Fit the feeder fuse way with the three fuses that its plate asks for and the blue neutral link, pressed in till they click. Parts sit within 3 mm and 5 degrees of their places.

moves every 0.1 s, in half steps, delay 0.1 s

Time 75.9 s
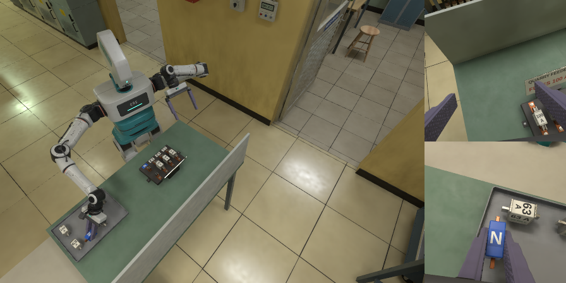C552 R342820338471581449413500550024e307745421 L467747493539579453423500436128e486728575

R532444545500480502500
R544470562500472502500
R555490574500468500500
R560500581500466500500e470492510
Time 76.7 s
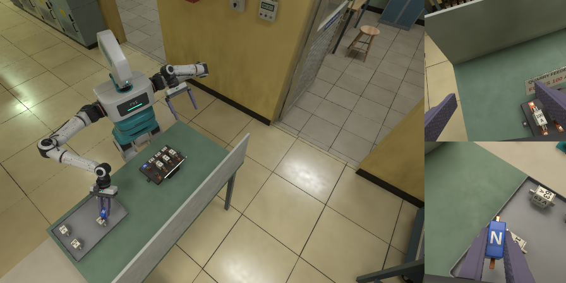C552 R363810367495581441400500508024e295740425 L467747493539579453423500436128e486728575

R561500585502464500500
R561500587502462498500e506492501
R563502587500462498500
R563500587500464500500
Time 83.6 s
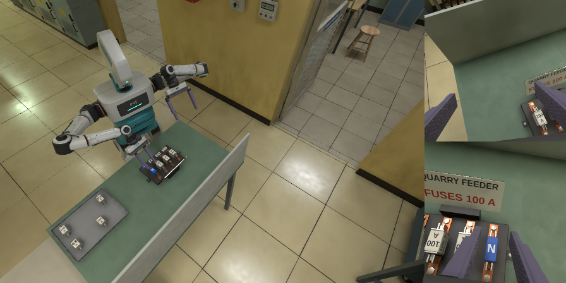C552 R412804439546581464438500421047e320731423 L467747493539579453423500436128e486728575

hold
hold
hold
hold
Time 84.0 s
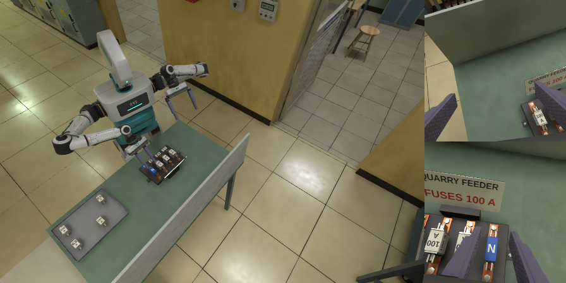C552 R412804439546581464438500421047e320731423 L467747493539579453423500436128e486728575

hold
hold
hold
hold
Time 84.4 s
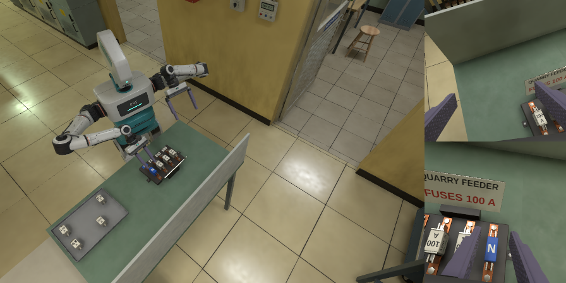C552 R412804439546581464438500421047e320731423 L467747493539579453423500436128e486728575

done
